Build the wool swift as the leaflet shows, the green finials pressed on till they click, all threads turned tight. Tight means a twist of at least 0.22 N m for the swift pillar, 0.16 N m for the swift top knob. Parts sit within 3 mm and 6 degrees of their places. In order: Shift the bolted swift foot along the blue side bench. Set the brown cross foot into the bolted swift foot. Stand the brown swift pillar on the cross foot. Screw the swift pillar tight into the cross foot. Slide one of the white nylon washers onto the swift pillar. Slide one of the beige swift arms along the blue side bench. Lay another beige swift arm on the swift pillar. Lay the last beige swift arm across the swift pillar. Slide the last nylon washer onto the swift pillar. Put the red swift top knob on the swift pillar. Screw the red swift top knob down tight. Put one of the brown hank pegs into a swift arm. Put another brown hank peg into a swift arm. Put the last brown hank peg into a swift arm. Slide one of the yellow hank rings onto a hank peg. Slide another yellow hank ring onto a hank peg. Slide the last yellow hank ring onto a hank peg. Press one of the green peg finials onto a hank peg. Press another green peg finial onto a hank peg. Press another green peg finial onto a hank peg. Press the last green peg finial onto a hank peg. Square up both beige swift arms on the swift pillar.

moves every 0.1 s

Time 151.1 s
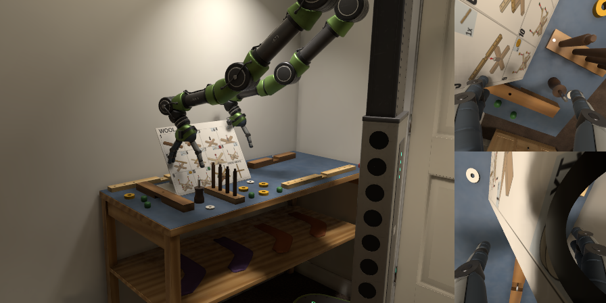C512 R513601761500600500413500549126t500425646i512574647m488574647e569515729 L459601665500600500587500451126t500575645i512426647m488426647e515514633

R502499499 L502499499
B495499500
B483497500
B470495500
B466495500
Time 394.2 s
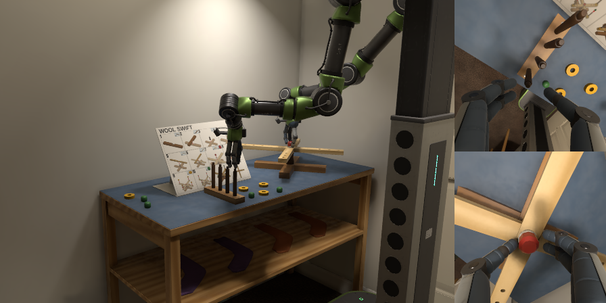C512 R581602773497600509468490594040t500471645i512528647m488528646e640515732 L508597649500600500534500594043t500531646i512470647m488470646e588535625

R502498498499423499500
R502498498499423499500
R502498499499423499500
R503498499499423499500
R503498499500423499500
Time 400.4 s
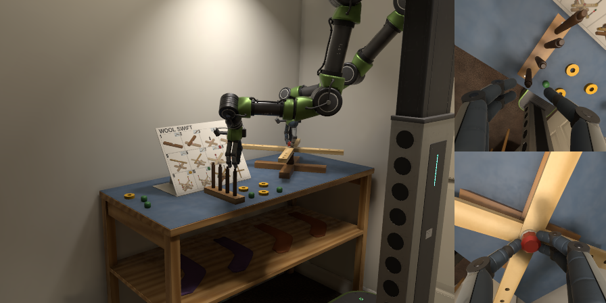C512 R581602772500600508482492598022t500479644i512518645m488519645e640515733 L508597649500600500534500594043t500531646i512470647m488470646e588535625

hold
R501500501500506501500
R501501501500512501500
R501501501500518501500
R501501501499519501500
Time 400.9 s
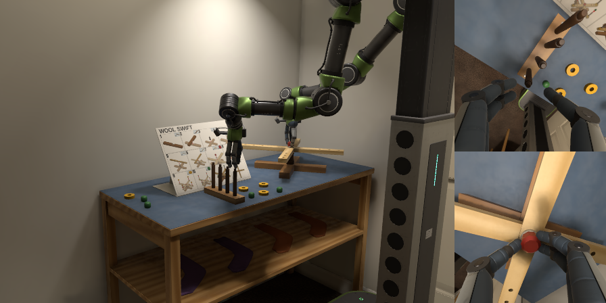C512 R581602772500600509488492599022t500479644i512518645m488519645e641516732 L508597649500600500534500594043t500531646i512470647m488470646e588535625

R501501501499515501500
hold
R501501501500505501500
hold
hold
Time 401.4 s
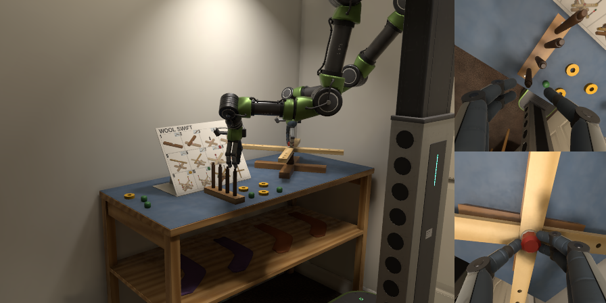C512 R581602772501600508503492600022t500480644i512518645m488519645e643517731 L508597649500600500534500594043t500531646i512470647m488470646e588535625

hold
R501499500500500500500
hold
Ri500484494m500482493
hold
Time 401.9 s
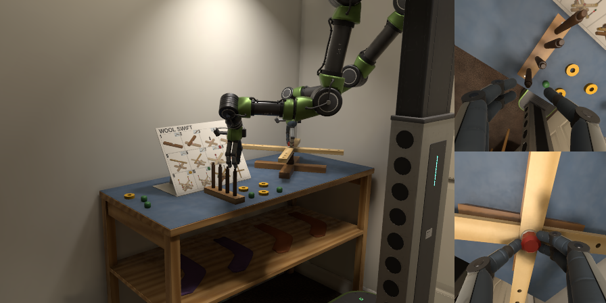C512 R581602772501600509502491600022t500480644i512518645m488519646e643517731 L508597649500600500534500594043t500531646i512470647m488470646e588535625

R502499500500500500500
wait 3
Rt500523490m500483493
R501500501t500511496i500492498m500492497
Rt500499500i500500501m500500501
R501500501499501501500t500498500i500502500m500502500
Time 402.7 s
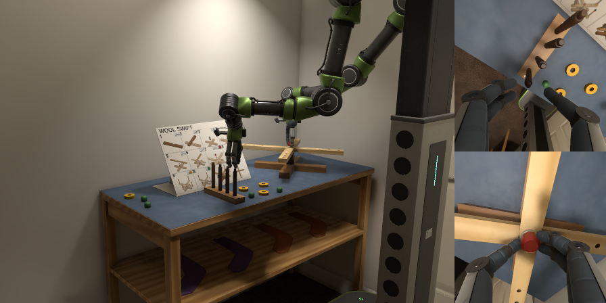C512 R581602772501600509502491600024t500478644i512518646m488520646e643517731 L508597649500600500534500594043t500531646i512470647m488470646e588535625

R501500501499502501500t500498500i500503500m500503500
R501494501t500498500i500504500m500504500
R501486500500502500500t500492500i500511500m500509500
R501481500t500488500i500512500m500511500
R502481499t500489500i500510500
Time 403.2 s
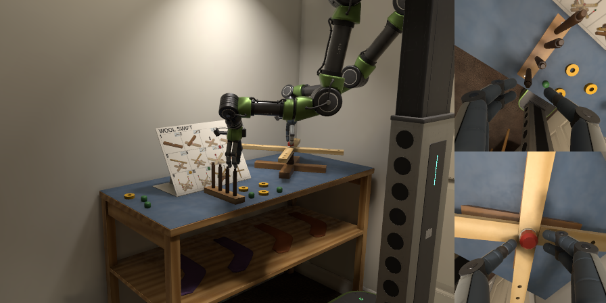C512 R581598773501600508504492600045t500467645i512530646m488530646e644518731 L508597649500600500534500594043t500531646i512470647m488470646e588535625

R502486499t500495501m500505501
Rt500500501
hold
hold
hold
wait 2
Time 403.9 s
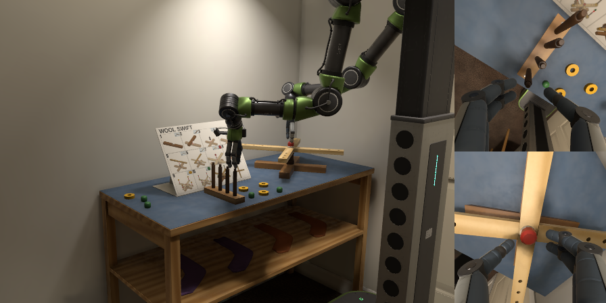C512 R581596773501600508504492600050t500466646i512533646m488533647e645519730 L508597649500600500534500594043t500531646i512470647m488470646e588535625

L502510500t500495500i500505500m500505500
L502521500
L502529500t500495500i500505500
L502531500t500496500i500505500m500505500
L502526500t500497499i500502500m500502500
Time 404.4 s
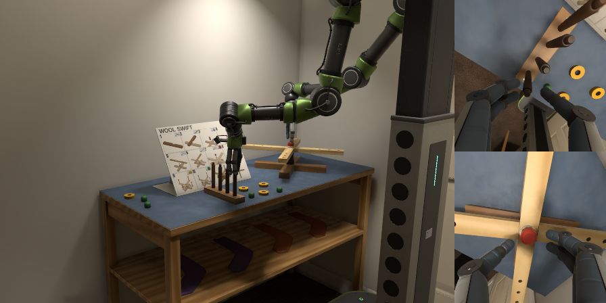C512 R581596773501600508504492600050t500466646i512533646m488533647e645519730 L508606649501600500534500594031t500524646i512476647m488476646e587535625

L502520500t500498500i500502500m500502500
L502512500t500496499i500502499m500502499
Lt500501500i500501500m500499500
L501502500500500501500t500501500m500501500
L501500500
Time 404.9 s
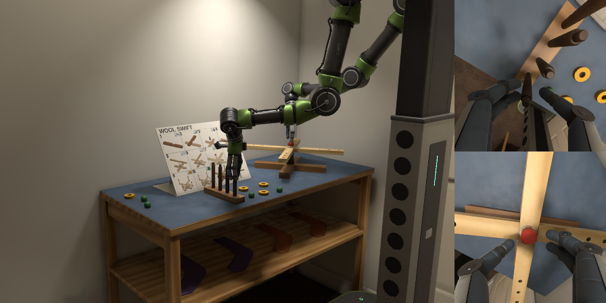C512 R581596773501600508504492600050t500466646i512533646m488533647e645519730 L508610649500600500534500594029t500523645i512478646m488477646e586535626

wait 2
Lt500496501i500503501m500503501
Lt500497502
Lt500497502i500503501m500503501
Lt500496501i500504500m500503501
Lt500494500i500505500m500504500
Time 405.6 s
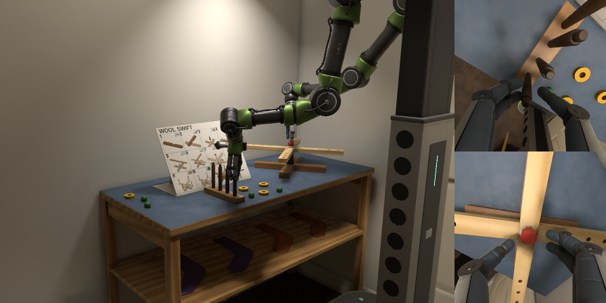C512 R581596773501600508504492600050t500466646i512533646m488533647e645519730 L508610649500600500534500594022t500520647i512481648m488481647e587535626

Lt500493499i500505500m500505500
Lt500493498i500505499m500505499
Lt500494499i500505499m500505499
hold
Lt500495499m500503499
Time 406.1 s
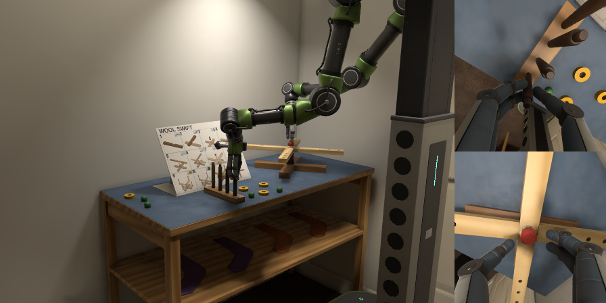C512 R581596773501600508504492600050t500466646i512533646m488533647e645519730 L508610649500600500534500594008t500512646i512487647m488486647e587535626

Lt500493498i500504499m500505499
Lt500492498i500506498
Lt500492497
Li500507497m500506498
R503499498t500503500i500497501m500497500 L501497500t500492496m500507497
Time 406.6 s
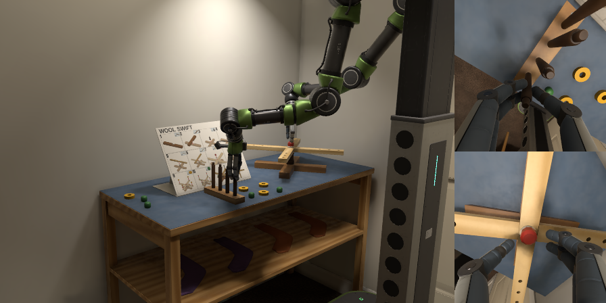C512 R581596773501600508504492600050t500466646i512533646m488533647e645519730 L508610649500600500534500594006t500509646i512487647m488486647e587535626

R514494491502501502500t500507499i500496500m500495499 L501487500
R527489482503501503500t500503500i500498501m500497500 L502474500
R543487471504502504500t500507498i500495499m500494499 L508460504499503499500
R552487463504502504500t500499500i500499500m500501500 L517451509499506498500
R557490456504502504500m500501500 L529451520499509498500
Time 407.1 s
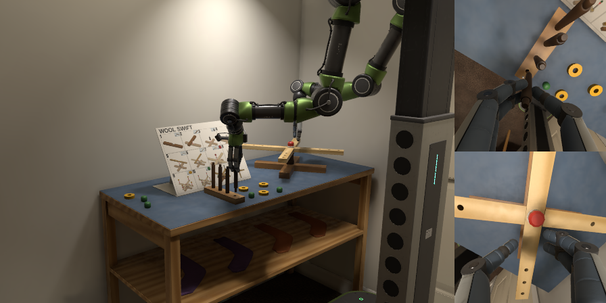C512 R590592766498599512506488599039t500472645i512528646m488528646e658528719 L510600650501600500536500593005t500509646i512487647m488487647e589535625

R558492453504502504500i500502500 L540456531499511499500
R558495452504501504500i500501500 L548465539500512499500
R557496451503501503500 L553472544500513499500
R557496451502500503500 L555478546500513499500
R556495451 L556482547500512499500
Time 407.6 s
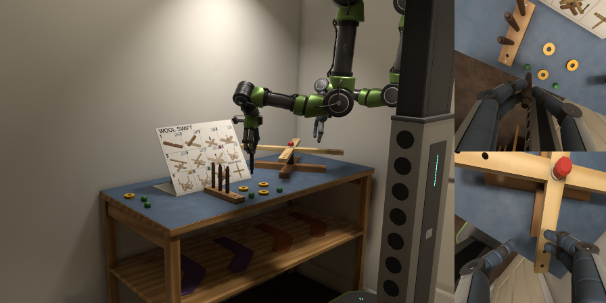C512 R612590747493598517508484598043t500470645i512530646m488529646e682536698 L527587664501600498550501586005t500509646i512487647m488487647e600536624

R556495451 L557484548501512499500
R556494452500499501500 L557486548501512499500
R556494452 L557487548501512499500
R556494452500499501500 L557488548501511499500
R555494452501499501500 L557488549501511499500
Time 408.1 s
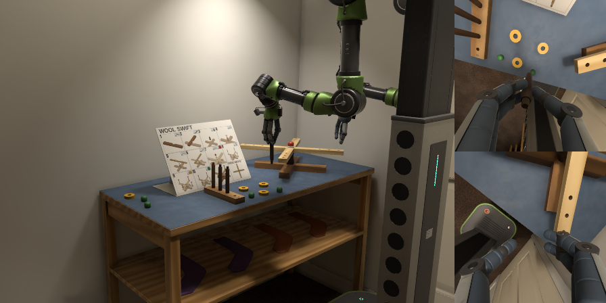C512 R633588728491598517508483598043t500470645i512530646m488529646e704533678 L549581683502600498564501577005t500509646i512487647m488487647e606536620

R553494454 L557488549501511499500
R546494460 L557489548501511499500
R537495468500499501500 L557489548501511499500
R524497479 L557489549501511499500
L557489549502511499500
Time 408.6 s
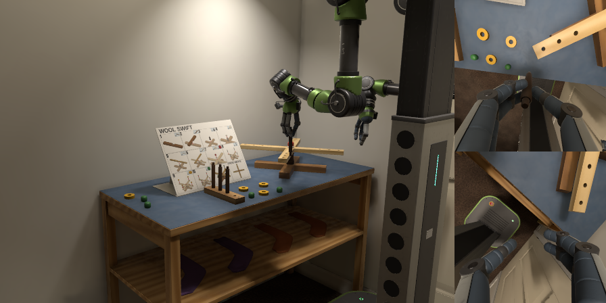C512 R650586713489598518507482598043t500469645i512530646m488529646e721523663 L572577701502600498574500567005t500509646i512487647m488487647e603536620

L557489549502511499500
L557489549502511499500
L557489549501511500500
L558490549501511500500
L558490549501511500500
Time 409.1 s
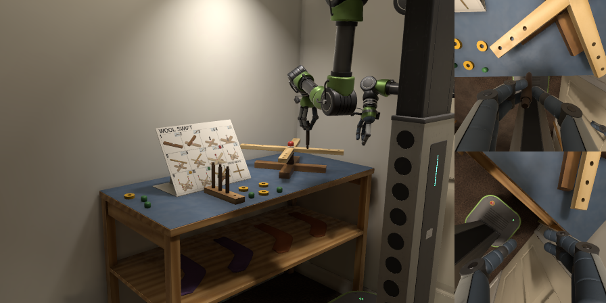C512 R651586712489598518507483598043t500469645i512530646m488529646e722522662 L594573720501600498584500555005t500509646i512487647m488487647e599536629

L558490549502511499500
L558490548502511499500
L558491547501511500500
L559493547501511500500
L559496547501512500500
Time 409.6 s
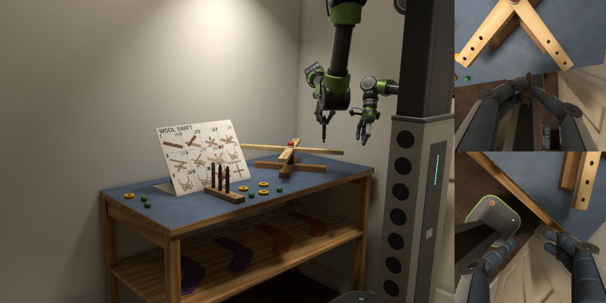C512 R651586712489598518507483598043t500469645i512530646m488529646e722522662 L614570737501600499590500543005t500509646i512487647m488487647e600533648

L557502545501512500500
L554509543502513500500
R500499499 L544517534502512500500
L532521524501510500500
L519517513501506500500
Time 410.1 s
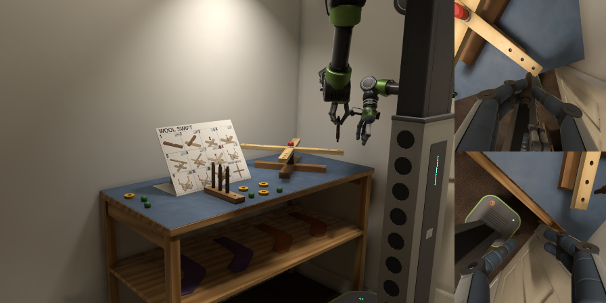C512 R651586713489598518507483598043t500469645i512530646m488529646e722522662 L636573754500600500596500527005t500509646i512487647m488487647e606527664

hold
hold
hold
hold
hold
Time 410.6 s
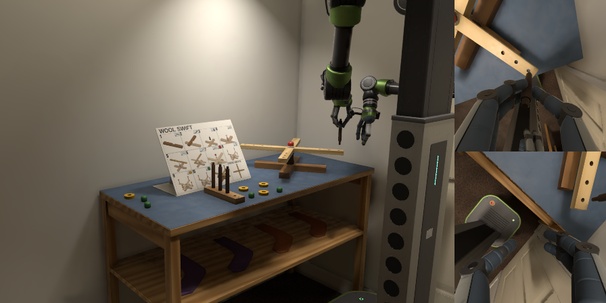C512 R651586712489598518507483598043t500469645i512530646m488529646e722522662 L639576756500600500597500524005t500509646i512487647m488487647e607526666

hold
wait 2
R499500498 L498500498
hold
hold
R499500498
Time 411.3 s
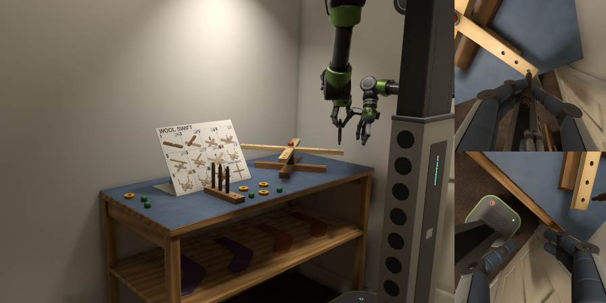C512 R651586712489598518507483598043t500469645i512530646m488529646e722522662 L638576756500600500597500524005t500509646i512487647m488487647e607526666

hold
hold
hold
L500504499499500501500
L500509500498500502500
L500513500
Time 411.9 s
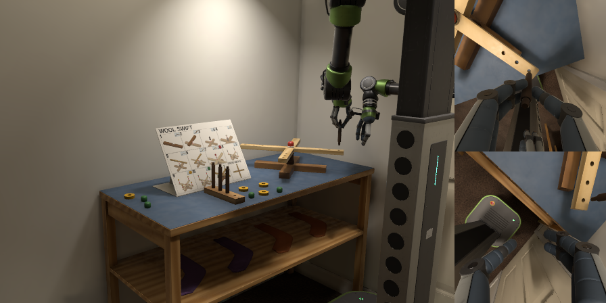C512 R651586712489598518507483598043t500469645i512530646m488529646e722523662 L638577756500600500597500524005t500509646i512487647m488487647e607526666

L500513500498500502500
L500512500
L500510499
L500508499
L500505498
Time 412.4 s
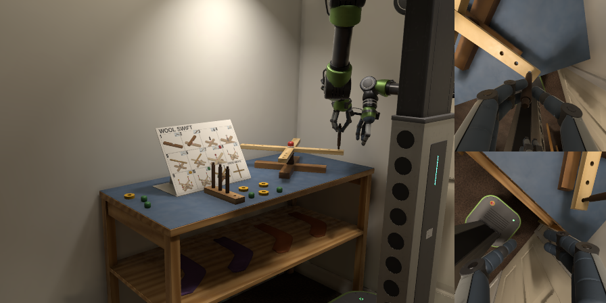C512 R651586712489598518507483598043t500469645i512530646m488529646e722523662 L638582756498600498597503524005t500509646i512487647m488487647e608525668

L500504499
L500504498
L500507498
L500509498
L500512498
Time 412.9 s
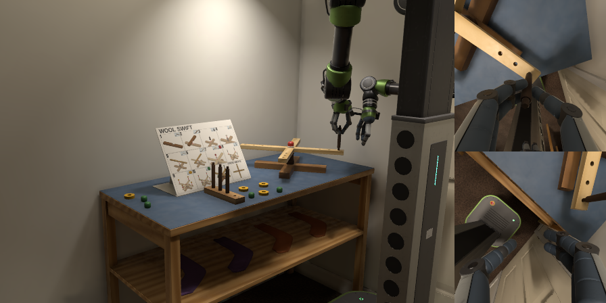C512 R651586712489598518507483598043t500469645i512530646m488529646e722523662 L638585756498600498597503524005t500509646i512487647m488487647e608525668

L500512499
L500509499
hold
hold
hold
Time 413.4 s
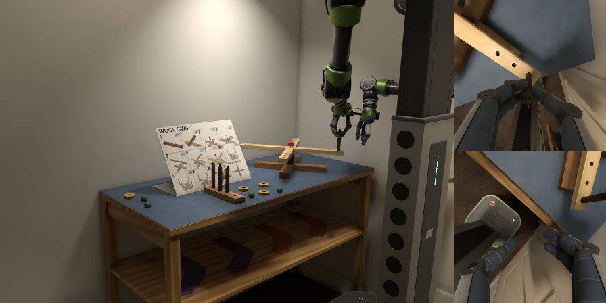C512 R651586712489598518507483598043t500469645i512530646m488529646e722523662 L638588756498600498597503524005t500509646i512487647m488487647e608525668

hold
L500499498500499500500t500499500i500503499m500501500
Lt500499500i500501500m500501500
Lt500501500i500498500m500499500
L499497499500501500500t500502500i500497500m500497500
L499484499t500504499i500496499m500496499
L499467499t500510499i500492499m500492499
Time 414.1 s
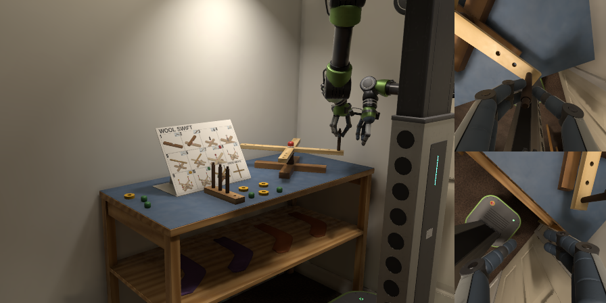C512 R651586712489598518507483598043t500469645i512530646m488529646e722523662 L638587756498600497597503524011t500512646i512484647m488484647e608525668

L498452498500499500500t500517500i500485500m500485500
R498499499500501500500 L493444496500497500500t500516500m500487500
R487495500499505500500 L478446491500494500500t500511500m500492500
R474490503498509499500 L461453485500491499500i500497500
R459484506497513499500 L447465479500489499500
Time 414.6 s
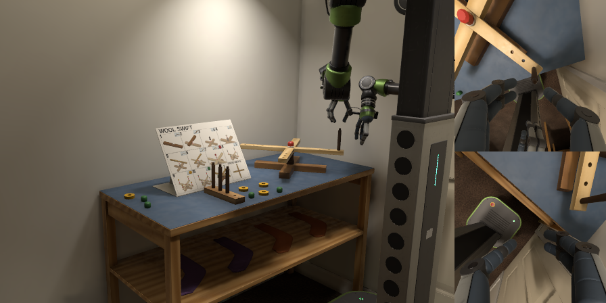C512 R648585713490598518511484598043t500469645i512530646m488529646e721524665 L633568754498600498596503529043t500530646i512470647m488470647e606526666

R448480507496517499500 L438473476500489499500
R442477508496519499500 L434481474500489500500
R440476508495520499500 L432484474500489500500
R441476508495519499500 L432487473500489500500
R445478507495518499500 L432488473500489500500
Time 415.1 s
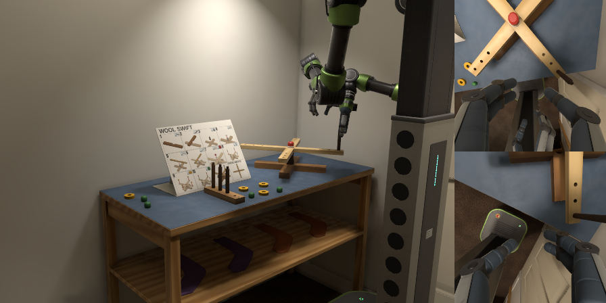C512 R627577717496599514534489594043t500469645i512530646m488529646e708532681 L608560746500600498590501543044t500531646i512470647m488470647e598530657

R453481506496516499500 L433489473500490500500
R463485504497513500500 L436490474500490501500
R476490502 L445491477500491501500
R488494500 L456493481500493501500
L472495488
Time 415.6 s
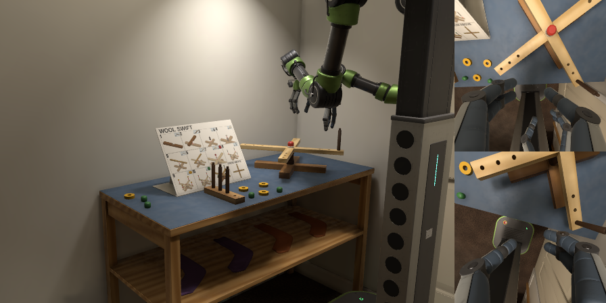C512 R613572719498599510548492587043t500469645i512530646m488529646e696535689 L584556737500600499584501554044t500531646i512470647m488470647e592532651

L485497493
hold
hold
hold
hold
hold
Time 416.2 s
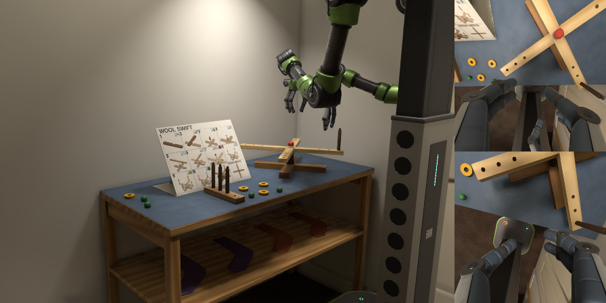C512 R613572719498599510548492587043t500469645i512530646m488529646e696535689 L580556736500600498583501556044t500531646i512470647m488470647e591532651

hold
hold
L502499499
R501499500
hold
hold
R501500499
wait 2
B500502500
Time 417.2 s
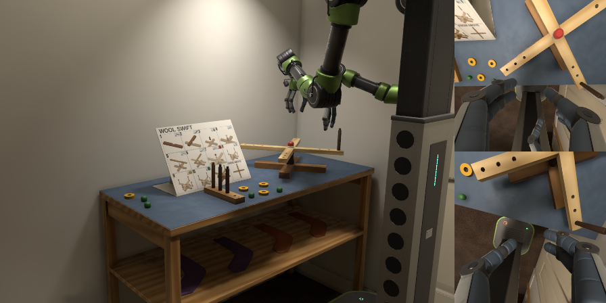C512 R613572719498599510548492587043t500469645i512530646m488529646e696535689 L581555736500600498583501556044t500531646i512470647m488470647e591532651

B500509500
B500520501
B500531501
B500541501
L496500495 B500549501
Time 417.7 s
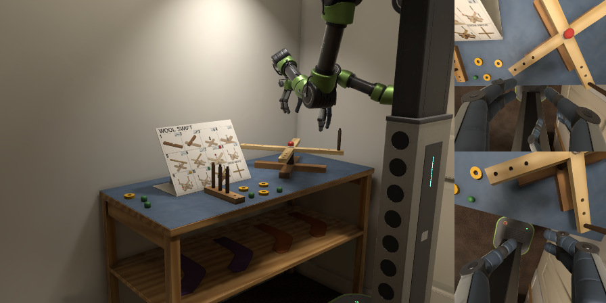C512 R604572712498599510548492587043t500469645i512530646m488529646e687535681 L572555729499600498583502556044t500531646i512470647m488470647e582532643

B500556502
B500560502
B500564501
B500565501
B500566502
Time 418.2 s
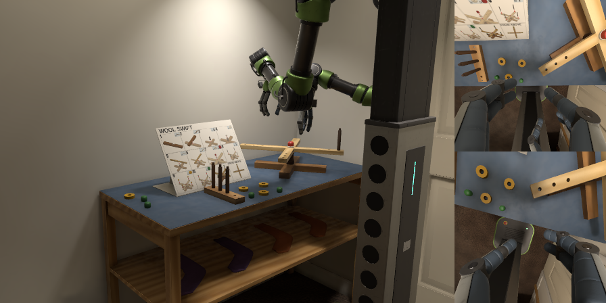C512 R578572691498599510548492588043t500469645i512530646m488529646e662535661 L546556707500600498583501556044t500531646i512470647m488470647e557532622

B500564502
B500561502
B500556502
B500549501
B500541501
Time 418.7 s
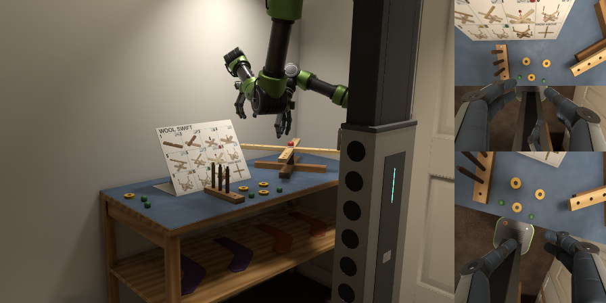C512 R553572670498599510547492588043t500469645i512530646m488529646e638535641 L521556686500600499582501557044t500531646i512470647m488470647e533532602

B500532501
B500522501
B500511500
hold
hold
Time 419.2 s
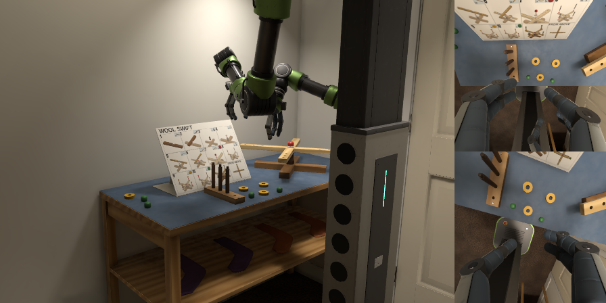C512 R545572663498599510547492588043t500469645i512530646m488529646e630535634 L513556679500600499582501557044t500531646i512470647m488470647e526532595

hold
hold
hold
hold
hold
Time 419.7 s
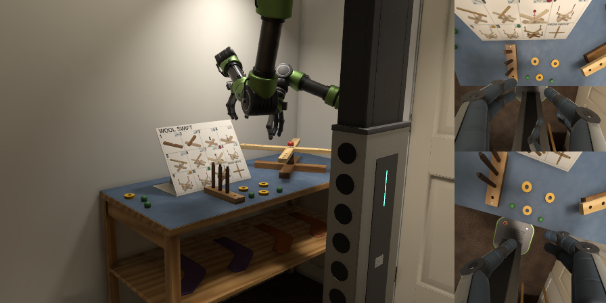C512 R546572664498599510547492588043t500469645i512530646m488529646e630535635 L514556680500600498582501557044t500531646i512470647m488470647e526532595

hold
hold
hold
R501501499 L501501499
R500506499e499507500 L500506499e500506501
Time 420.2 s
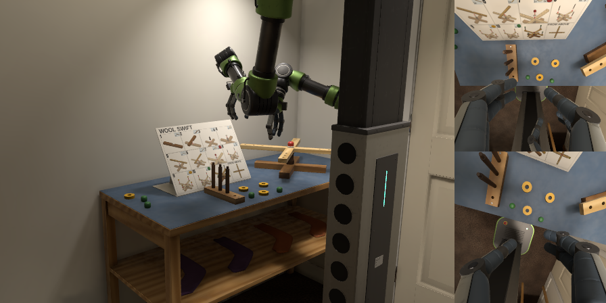C512 R546572664498599510547492588043t500469645i512530646m488529646e630535635 L514556680500600498582501557044t500531646i512470647m488470647e526532595

R500513499e499514500 L500513498e500514501
R500521499e499522500 L500521499e500522501
R500528499e500526500 L500528499e500526500
R501533499e501528500 L501533499e500528499
R501533499e501529500 L501533499e500529499
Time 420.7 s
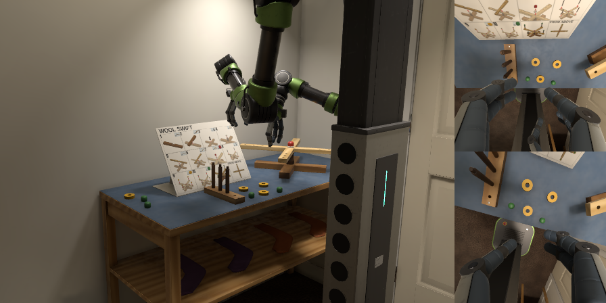C512 R546580664498599510547492588043t500469645i512530646m488529646e630543635 L513564680500600498582501557044t500531646i512470647m488470647e526539595

R501531499e500529500 L501531499e500529500
R501529499e499529500 L501529499e500529500
R500528499e499529500 L500528499e500529500
R500528499e499529500 L500528499e500529500
R500528499e499529500 L500528499e500529501
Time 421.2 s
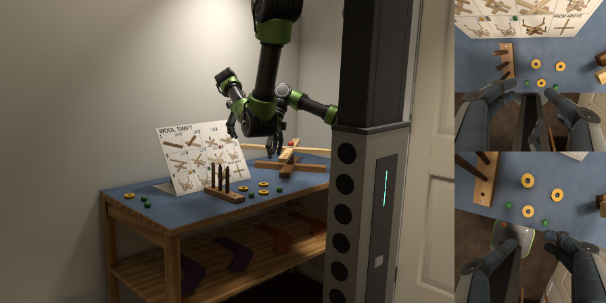C512 R546592664498599510547492588043t500469645i512530646m488529646e630554634 L514576680500600498582501557044t500531646i512470647m488470647e526551595

R501528499e499529500 L501528499e500529501
R501529499e500529500 L501529499e500529500
R501528499e499529500 L501527499e500529501
R500528499e499529500 L501528499e500529501
R500528499e499529500 L500527499e500529501
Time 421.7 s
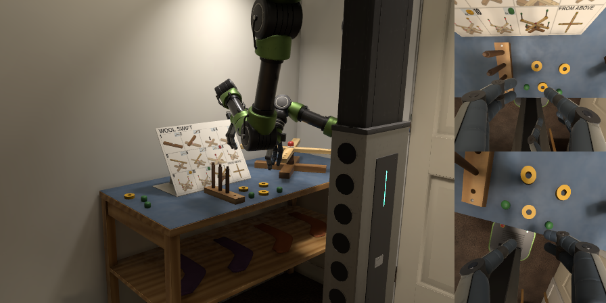C512 R546602664498599510547492588043t500469645i512530646m488529646e630565634 L514586680500600498582501557044t500531646i512470647m488470647e526562595

R500526499e499529501 L500526499e499529501
R500523499e498529501 L500522499e499528503
R501516499e498523501 L500516499e499522503
hold
hold
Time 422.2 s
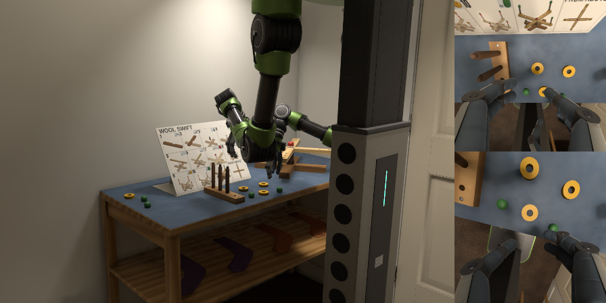C512 R546612664498599510547492588043t500469645i512530646m488529646e630575635 L513595680500600498582501557044t500531646i512470647m488470647e526572595

L501501499
hold
hold
R487493497499501500500 L487496492500496500500
R474486494 L472492485500492500500
R459477490498502500500 L455488477500487500500
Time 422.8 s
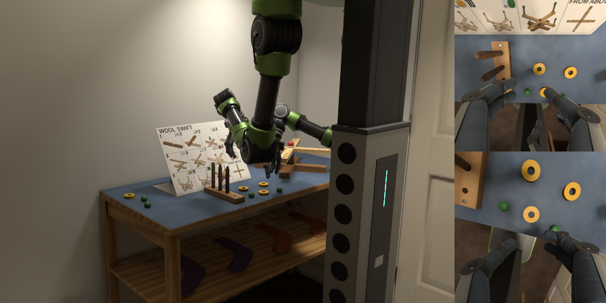C512 R543610663498600510547493588043t500469645i512530646m488529646e627576636 L511595678500600498580501560044t500531646i512470647m488470647e525572594

R450472487497503500500 L445486472500484500500
R445470486496504500500 L439486469500482500500
R443469486496504500500 L437487467500482500500
R442470486496504500500 L437488466499482500500
R441472487496504500500 L437489467500482501500
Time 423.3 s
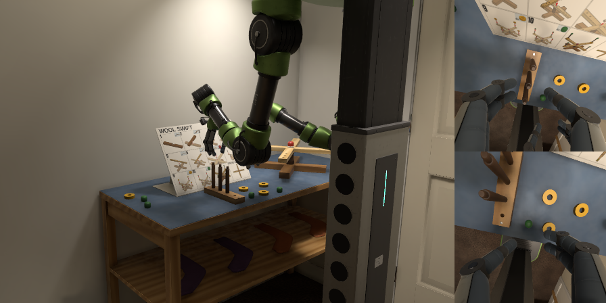C512 R523600659499600505551496586043t500469645i512530646m488529646e608576644 L487590668501600499565501576044t500531646i512470647m488470647e519572591

R441479488496504500500 L438489467500482501500
R444487490496505500500 L441490469500482501500
R454498493497504500500 L449491473500485501500
R467507496498504499500 L459493478499488501500
R481509498 L474495485499492501500
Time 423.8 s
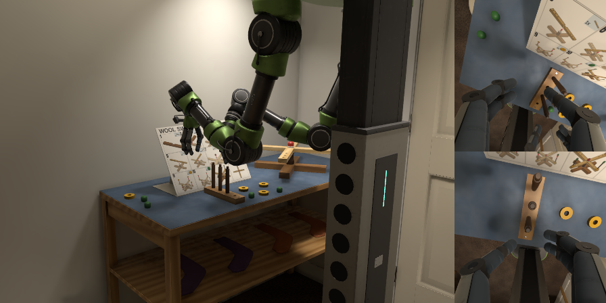C512 R502595656500600501556499583043t500469645i512530646m488529646e590571648 L465586657501600499547501588044t500531646i512470647m488470647e512571590

R492507499499502500500
hold
hold
hold
hold
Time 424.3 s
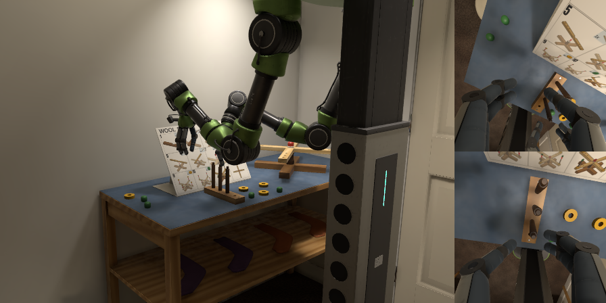C512 R500597655500600500557500582043t500469645i512530646m488529646e588571649 L461586655500600498543502590044t500531646i512470647m488470647e511571590

hold
hold
hold
R501499500 L502499501
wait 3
R502510500t500504500i500496500m500496500
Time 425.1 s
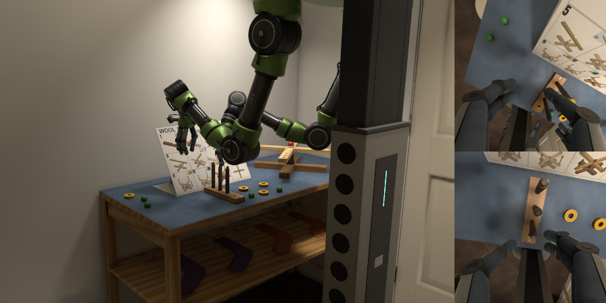C512 R499597655500600500557500582043t500470645i512530646m488529646e588571649 L462586655500600498543502590044t500531646i512470647m488470647e511571590

R502521500i500495500m500495500
R503530500t500504500
R502531500t500504500i500496500m500495500
R502526500t500501500i500499500m500499500
R502520500t500505499i500496499m500497499
